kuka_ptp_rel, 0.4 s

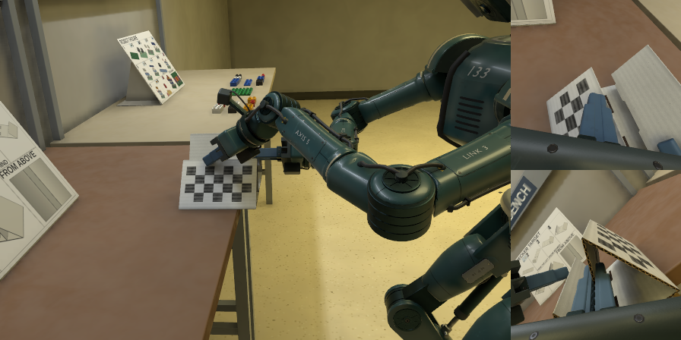R joints 62 21 -85 108 -26 -85 -59, 564 -26 72, 100 0 -1, -1 -83 -55, 2. L joints 73 30 -67 93 46 -57 -145, 640 50 90, 73 -38 -57, -47 -88 0, 0. Torso joints 285. Base. Camera 456 958 414, 9 -93 -36, -100 -8 -4

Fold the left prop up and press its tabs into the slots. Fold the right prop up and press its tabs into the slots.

R: PTP_REL {A1 2.55, A2 -2.94, A3 -5.14, A4 -3.20, A5 0.85, A6 -1.51, A7 -10.82}
R: GRIP(0.0)
L: PTP_REL {A1 0.16, A2 -0.03, A3 0.05, A4 0.00, A5 0.14, A6 -0.14, A7 -0.04}
SET_torso({t1 -1.5})
